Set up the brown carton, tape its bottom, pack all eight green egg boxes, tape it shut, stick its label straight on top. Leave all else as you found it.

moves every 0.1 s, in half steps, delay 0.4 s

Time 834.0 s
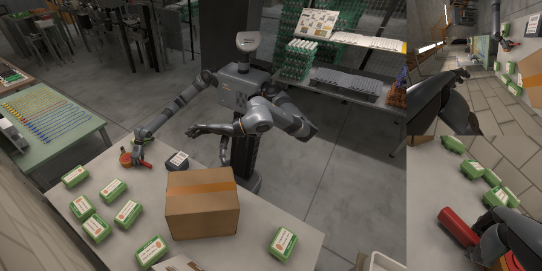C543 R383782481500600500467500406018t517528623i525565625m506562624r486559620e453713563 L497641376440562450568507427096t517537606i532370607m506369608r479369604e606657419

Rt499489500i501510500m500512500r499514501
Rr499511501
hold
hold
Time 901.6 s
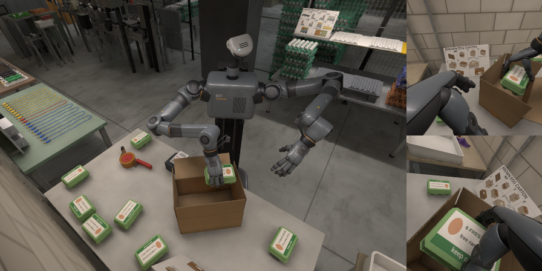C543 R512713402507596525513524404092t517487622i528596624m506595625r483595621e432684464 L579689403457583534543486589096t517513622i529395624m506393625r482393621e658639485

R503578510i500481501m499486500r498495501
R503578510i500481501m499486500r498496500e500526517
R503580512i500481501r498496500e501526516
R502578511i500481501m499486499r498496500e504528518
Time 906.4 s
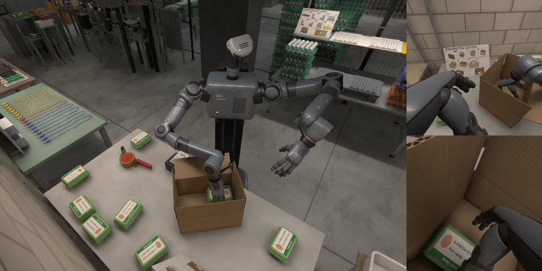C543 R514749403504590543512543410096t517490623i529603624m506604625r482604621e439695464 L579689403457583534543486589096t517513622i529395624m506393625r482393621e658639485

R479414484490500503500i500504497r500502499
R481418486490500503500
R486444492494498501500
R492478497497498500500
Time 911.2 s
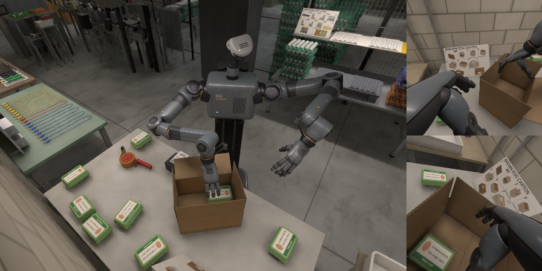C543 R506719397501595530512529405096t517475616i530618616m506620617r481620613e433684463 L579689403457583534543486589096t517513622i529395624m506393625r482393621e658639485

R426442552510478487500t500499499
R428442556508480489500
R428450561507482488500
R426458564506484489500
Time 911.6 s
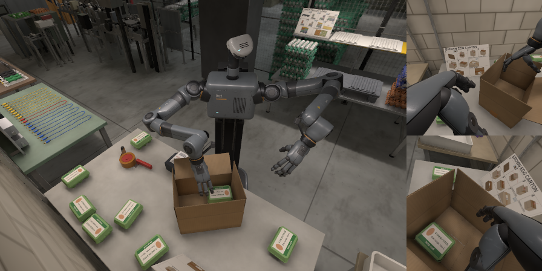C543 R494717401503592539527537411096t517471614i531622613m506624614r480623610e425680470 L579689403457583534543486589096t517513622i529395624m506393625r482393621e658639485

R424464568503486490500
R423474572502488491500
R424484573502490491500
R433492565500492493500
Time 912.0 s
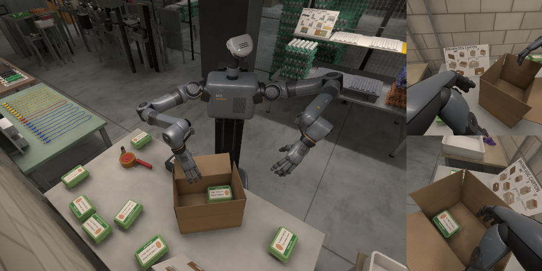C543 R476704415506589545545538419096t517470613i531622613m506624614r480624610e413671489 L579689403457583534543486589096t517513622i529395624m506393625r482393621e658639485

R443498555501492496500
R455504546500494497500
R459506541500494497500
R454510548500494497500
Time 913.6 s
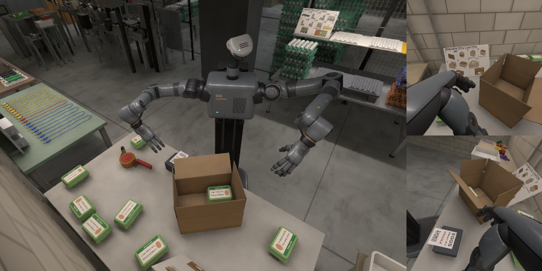C543 R419713468511592539566523428096t517470613i531622613m506624614r480624610e418683550 L579689403457583534543486589096t517513622i529395624m506393625r482393621e658639485

R436552567496496502500
R436554567495496504500
R438554568495494504500
R441554568494494505500
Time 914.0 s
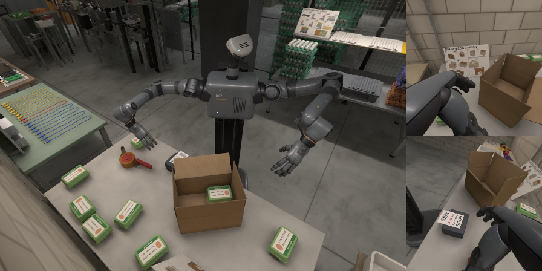C543 R406722481509593536568521430096t517470613i531622613m506624614r480624610e422682557 L579689403457583534543486589096t517513622i529395624m506393625r482393621e658639485

R441554568494494505500
R441554568492494507500
R442554569494492508500
R444554573494492511500
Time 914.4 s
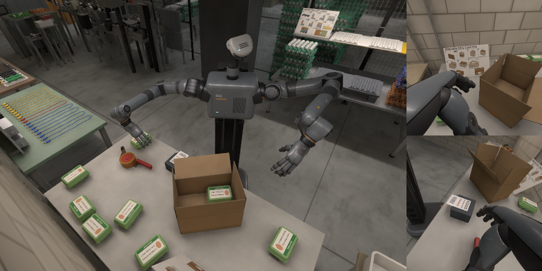C543 R392734496506595532570519431096t517470613i531622613m506624614r480624610e426685561 L579689403457583534543486589096t517513622i529395624m506393625r482393621e658639485

R446550575493490512500
R451540581491488516500
R460528583488486519500
R481506568490484520500
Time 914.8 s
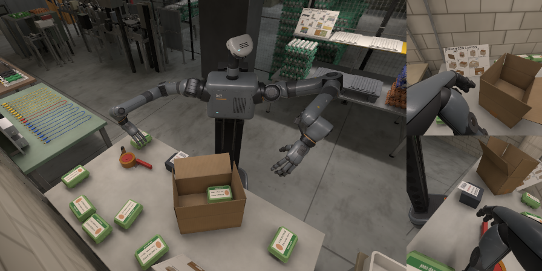C543 R377747513500597526573518434096t517470613i531622613m506624614r480624610e428688563 L579689403457583534543486589096t517513622i529395624m506393625r482393621e658639485

R498486549495486516500
R503484522497492510500
R502494507499498504500
hold
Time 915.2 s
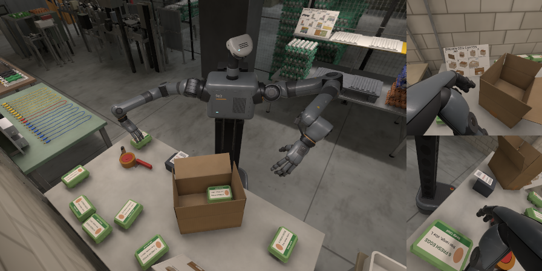C543 R367755527489598518576520439096t517470613i531622613m506624614r480624610e431688565 L579689403457583534543486589096t517513622i529395624m506393625r482393621e658639485

hold
hold
hold
hold
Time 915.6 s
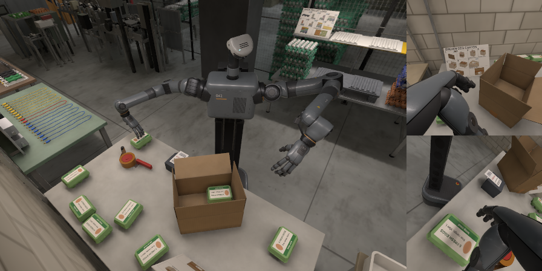C543 R367753534480597514578525443096t517470613i531622613m506624614r480623610e435687570 L579689403457583534543486589096t517513622i529395624m506393625r482393621e658639485

hold
hold
hold
hold
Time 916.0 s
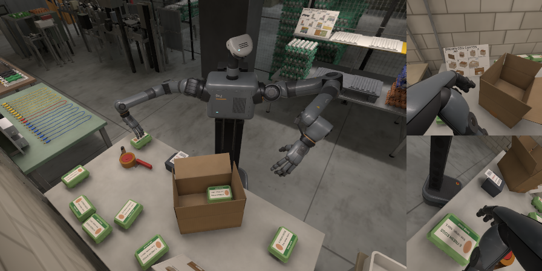C543 R367753534480597514578525443096t517470613i531622613m506624614r480623610e435687570 L579689403457583534543486589096t517513622i529395624m506393625r482393621e658639485

hold
hold
hold
hold
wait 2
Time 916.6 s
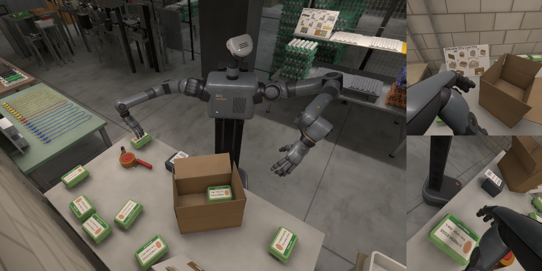C543 R367753534480597514578525443096t517470613i531622613m506624614r480623610e435687570 L579689403457583534543486589096t517513622i529395624m506393625r482393621e658639485

R513522502500502500500
R525544507500506500500
R528552509500506500500
R527552508500506500500
R516556505
R506560502
R501562498
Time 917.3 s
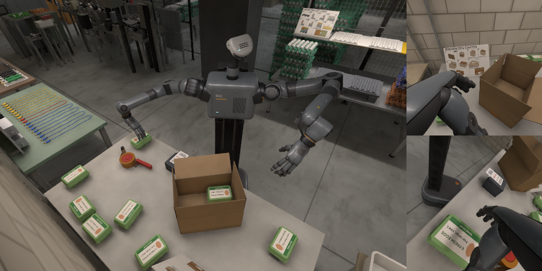C543 R369758535480597515577525441096t517470613i531622613m506624614r480623610e437689571 L579689403457583534543486589096t517513622i529395624m506393625r482393621e658639485

R500558500
R500536500
hold
hold
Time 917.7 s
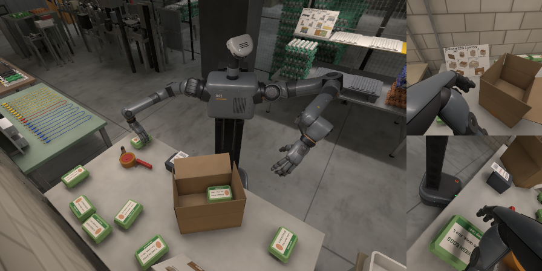C543 R373770536481597515575525439096t517470613i531622613m506624614r480623610e440694570 L579689403457583534543486589096t517513622i529395624m506393625r482393621e658639485

Rt500502502i500497502m500496502r500497502
R500500500t500509504i499492506m500490506r501492506
Rt500513506i499488508m500487508r501488508
Ri499488508m500488508r501488508
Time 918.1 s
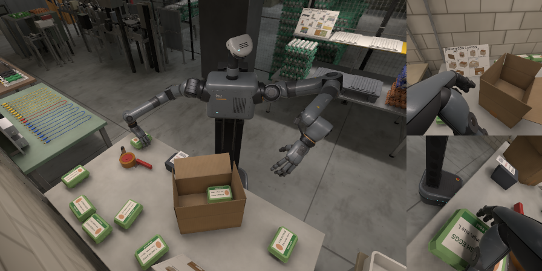C543 R373778536481597516576525439096t517470613i531622613m506624614r480623610e439697568 L579689403457583534543486589096t517513622i529395624m506393625r482393621e658639485

Rt500506503i499487506m500488505r501488505
Rt500502501i499487504m500488502r501488503
Rt500503502i499489502m500488501r501489501
Rt500504502i500504499m500488500r501489500
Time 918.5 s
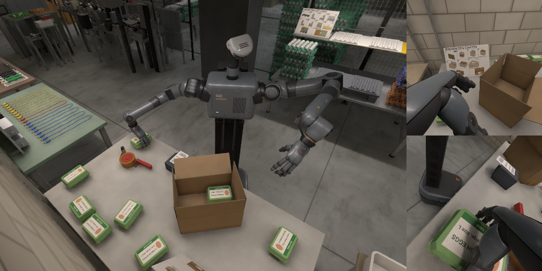C543 R373778536481597516575525439096t517479618i530613620m506613621r481614617e439697568 L579689403457583534543486589096t517513622i529395624m506393625r482393621e658639485

Rt500507503m500488500r501488500
Rt500502501i500498501m500501500r500499500
Rt500514503i499486502m500499500r500498501
Rt499526505i498480503m500496500r500497501
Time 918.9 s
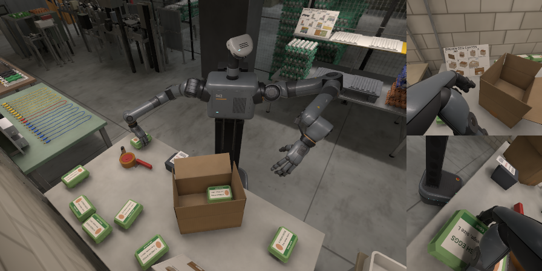C543 R373778536481597516575525439096t517484620i528600624m506600624r483601621e440697568 L579689403457583534543486589096t517513622i529395624m506393625r482393621e658639485

Rt500533505i499482501m500492500
Rm500491500
hold
Ri499484502m500490500r500495501
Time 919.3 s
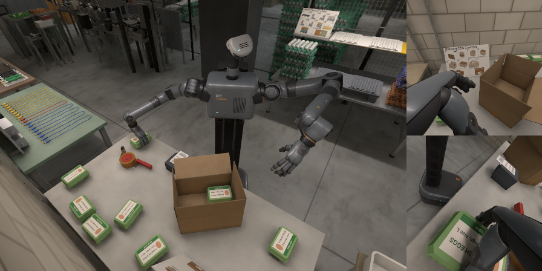C543 R373778536480597516575525439096t517484621i528599625m506598625r483597621e439697568 L579689403457583534543486589096t517513622i529395624m506393625r482393621e658639485

hold
Rt500526504i499483502
R500500500
hold
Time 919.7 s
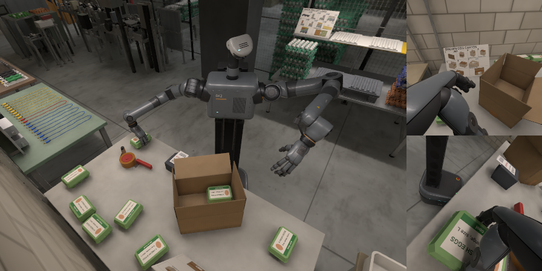C543 R373778536481597516575525439090t517490623i528597625m506597625r483597621e440697568 L579689403457583534543486589096t517513622i529395624m506393625r482393621e658639485

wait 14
Rt501526503i499483501r500496500
hold
hold
R500476500i499483501r500495501
R500448497
R503422480502504497500
R510406457503508492500
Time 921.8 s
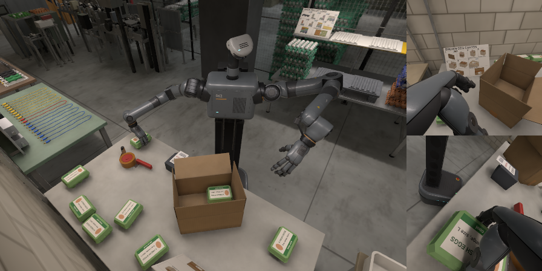C543 R373778536481597515575525439089t517490622i528596625m506597625r483597621e439697568 L579689403457583534543486589096t517513622i529395624m506393625r482393621e658639485

R513408437504510491500
R518418423506510489500
R524428415507510488500
R528434413505510486500
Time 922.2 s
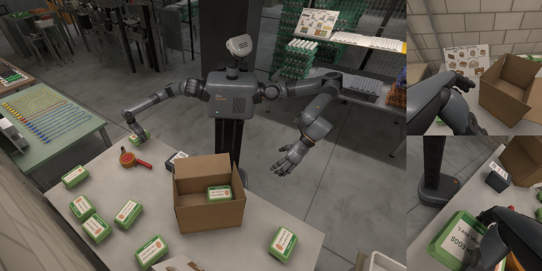C543 R374766533483597517575524438089t517490622i528596625m506597625r483597621e440694570 L579689403457583534543486589096t517513622i529395624m506393625r482393621e658639485

R531438413504508488500
R534440413506508489500
R539444412506510489500
R542446411504510491500
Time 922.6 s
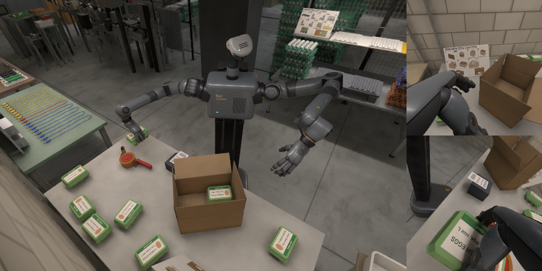C543 R379749516492597522572521434089t517490622i528596625m506597625r483597621e435690569 L579689403457583534543486589096t517513622i529395624m506393625r482393621e658639485

R542446411504508491500
R544448413503508492500t501524504i499483502r499496500e469490464
R546450412503508492500e468484463
R548452413503506492500
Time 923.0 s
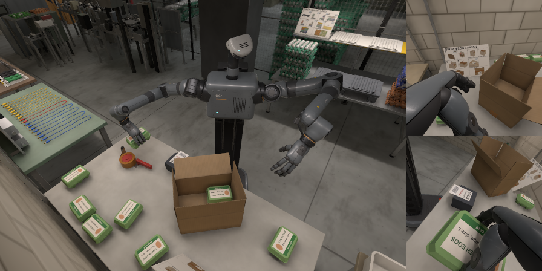C543 R387737498501596527569518430089t517490622i528596625m506597625r483597621e429689563 L579689403457583534543486589096t517513622i529395624m506393625r482393621e658639485

R551452413502508494500i499483501r499495501
R552454414502508494500
R555454414504508495500
R555456414504508495500i500484501r499496500
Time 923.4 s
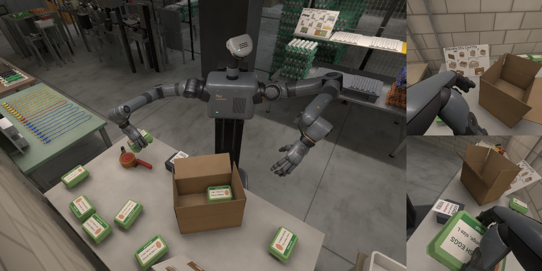C543 R397726479509595530566518427090t517490622i528596625m506597625r483597621e423687555 L579689403457583534543486589096t517513622i529395624m506393625r482393621e658639485

R557458415501508496500
R558458416501506496500
R561460416501506498500i500484502r499495500e476462442
R561460416501508498500
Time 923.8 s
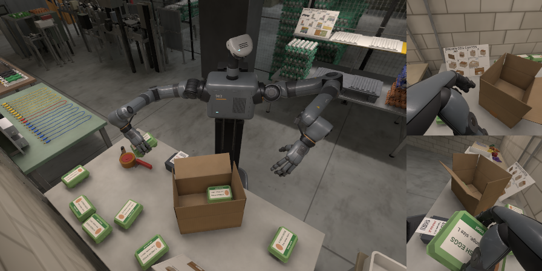C543 R409717460514593533562518424090t517489622i528596625m506596625r483597621e416684544 L579689403457583534543486589096t517513622i529395624m506393625r482393621e658639485

R564462418500508500500
R567464418500508500500i500483501r499494501
R569466419500508500500t501524504i500483501r499494501
R569468419499508502500i500483501r499494501
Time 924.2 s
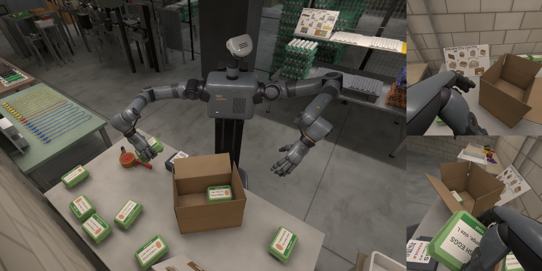C543 R422709442517592534559519421090t517489622i528596625m506596625r483597621e411677531 L579689403457583534543486589096t517513622i529395624m506393625r482393621e658639485

R572470422499510504500i500484501r499495501
R575474421498510506500i500484501r499495500
R579478422498508506500i500484501r499496500
R584482426497508508500i500484502r499496500
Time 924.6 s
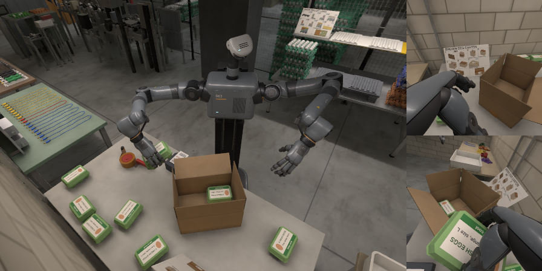C543 R437702425519592535554521418090t517489622i528596625m506596625r483597621e408669516 L579689403457583534543486589096t517513622i529395624m506393625r482393621e658639485

R588488431496510512500i500484502r499495501
R591498436494512515500i500484502r499495501
R593514447491514521500i500484501r499495501
R589532462491518526500i500484501r499495500
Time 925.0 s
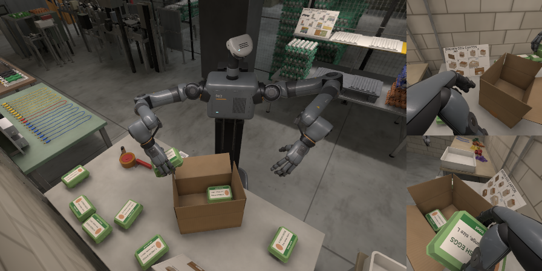C543 R454697408517592535547524415090t517489622i528596625m506596625r483597621e410670497 L579689403457583534543486589096t517513622i529395624m506393625r482393621e658639485

R570552488491522526500i500484501r499496500
R547564508489522524500i500484501r499496500
R525556517492522517500t501524504i500484501r499495501
R510538513494520508500i500484502r499495501
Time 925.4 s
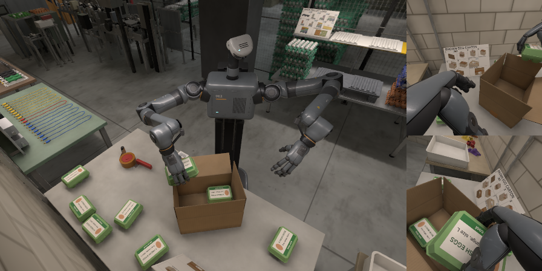C543 R472699396507595531535527410090t517489622i528596625m506596625r483597621e417673480 L579689403457583534543486589096t517513622i529395624m506393625r482393621e658639485

R502520507i500484502r499495501
Ri500484502r499496500
R502498501500500500500i500483501r499496500
Ri500483501r499496500
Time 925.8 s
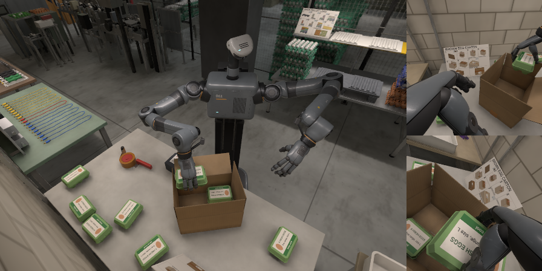C543 R481711397497597525515525404090t517489622i528596625m506596625r483597621e420677476 L579689403457583534543486589096t517513622i529395624m506393625r482393621e658639485

Ri500484501r499495501
Ri500484501r499495501
Rt501523504i500484502r499495501
Ri500484502r499496500
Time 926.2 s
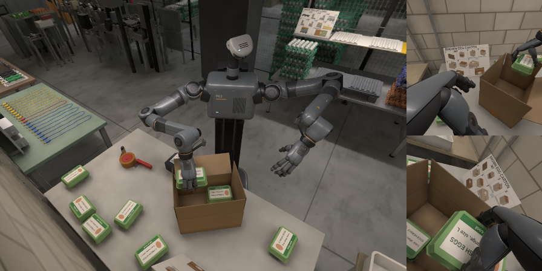C543 R481713397497597524512524404090t517489622i528596625m506596625r483597621e420678477 L579689403457583534543486589096t517513622i529395624m506393625r482393621e658639485

R500498500502500501500i500484502r499496500
Ri500483501r499496500
Ri500483501r499495501
Ri500484501r499495501
Ri500484501r499495501
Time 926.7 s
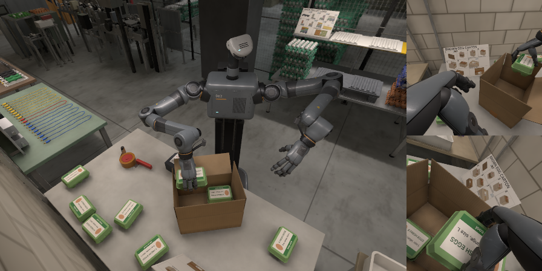C543 R481713397497597524512524404090t517489622i528596625m506596625r483597621e420678477 L579689403457583534543486589096t517513622i529395624m506393625r482393621e658639485

Ri500484502r498496500
Ri500484502r498496500
Ri500484502r498496500
Ri500483501r498495501
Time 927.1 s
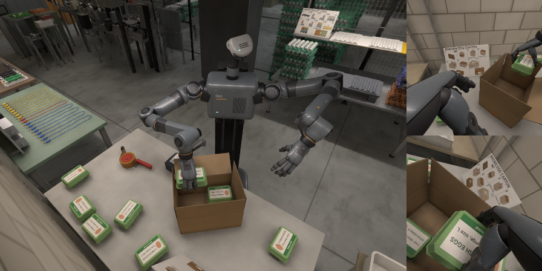C543 R481713397497597525512525404090t517489622i528596625m506596625r483597621e420678476 L579689403457583534543486589096t517513622i529395624m506393625r482393621e658639485

Ri500483501r498495501
Ri500483501r498495501
Ri500484501r498496500
Ri500484502r498496500
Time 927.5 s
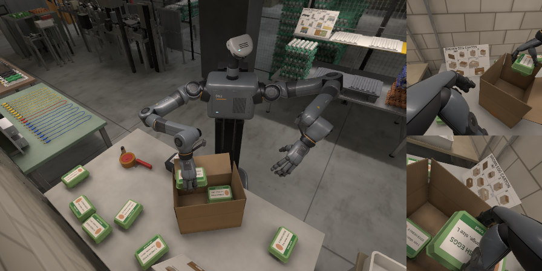C543 R481713397497597525512525404091t517489622i528596626m506596625r483597621e420678476 L579689403457583534543486589096t517513622i529395624m506393625r482393621e658639485

Ri500484502r498496500
Ri500484502r498496500
Ri500483501r498495501
Rt500522504i500483501r498495501
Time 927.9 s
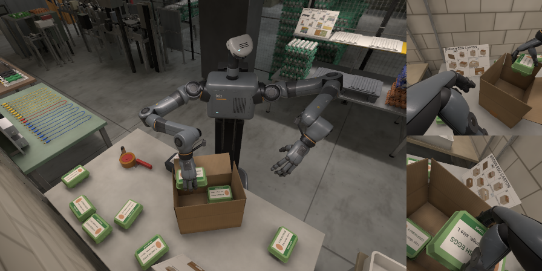C543 R481713397497597525512525404090t517489622i528596625m506596625r483597621e420678476 L579689403457583534543486589096t517513622i529395624m506393625r482393621e658639485

Ri500483501r498495501
Ri500484502r498496500
Ri500484501r498496500
Ri500484501m500492500r498496500
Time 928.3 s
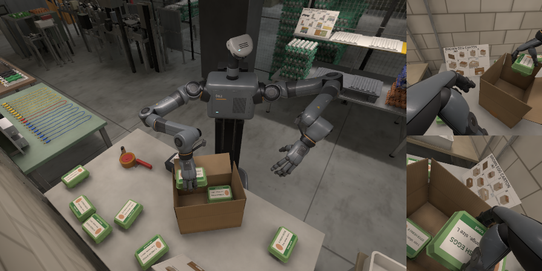C543 R481713397497597525512525404090t517489622i528596625m506596625r483597621e420678476 L579689403457583534543486589096t517513622i529395624m506393625r482393621e658639485

Ri501484501r498496500
Rt501523504i501484501r498496501
Ri501484501r498495501
Ri501484501r498495501
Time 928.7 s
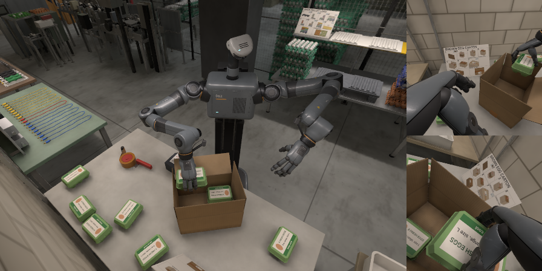C543 R481713397497597525512525404091t517488622i528596625m506596625r483596621e420678476 L579689403457583534543486589096t517513622i529395624m506393625r482393621e658639485

Ri501484502r498496500
Ri501484502r498496500
Ri501484502r498496500
Ri501484501r498496500
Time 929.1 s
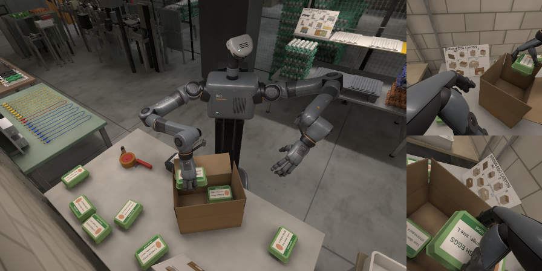C543 R481713397497597525512525404091t517488622i528596625m506596625r483596621e420678476 L579689403457583534543486589096t517513622i529395624m506393625r482393621e658639485

R498508503i501484501r498495501
R495540506i501484501r498495501
R493568510i501484502r498495501
R492576511i501484502r498496500
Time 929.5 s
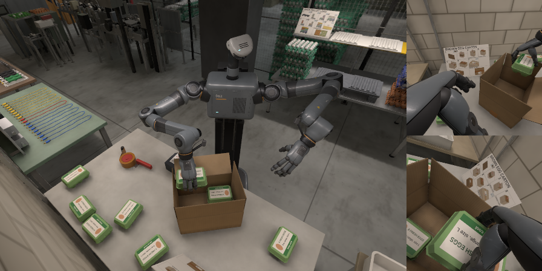C543 R481713397497597525512525404091t517489622i528596626m506596625r483597621e420678476 L579689403457583534543486589096t517513622i529395624m506393625r482393621e658639485

R492578511i501484502r498496500
R494578511i501483501r498496500
R494578511i501483501r498495501
R494578511i501483501r498495501
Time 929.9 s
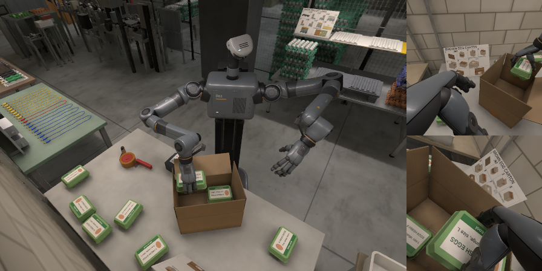C543 R479724398497597525512525404091t517489622i528596625m506596625r483596621e420681479 L579689403457583534543486589096t517513622i529395624m506393625r482393621e658639485

R494578511i501484501r498495501
R494580511i501484501r498496500
R496576509i501484502r498496500
R498572503i501484502r498496500
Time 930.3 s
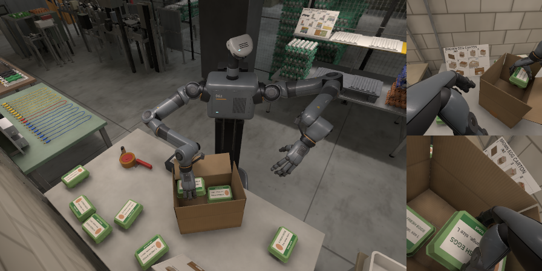C543 R478742401497597525512525404090t517489622i528596625m506596625r483596621e420688483 L579689403457583534543486589096t517513622i529395624m506393625r482393621e658639485

R500566500i501484502r498496500e512522501
R502564501i501483501r498495501e512520501
R500560500i501483501r498495501
R499550502i501483501r498495501
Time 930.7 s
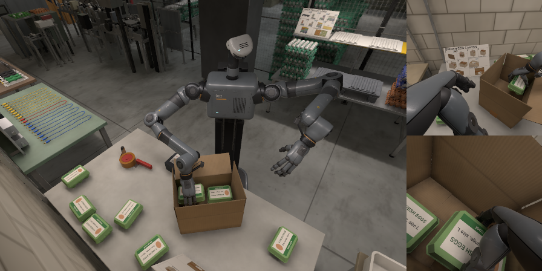C543 R477759402497597525512525404091t517489622i528596625m506596625r483597621e421695487 L579689403457583534543486589096t517513622i529395624m506393625r482393621e658639485

R499532502i501484501r498496500
R502514501i501484502r497496500
R502504501t500513503i501490501m500495500r498498500
Rt500502501i500498500m500499500r500500501
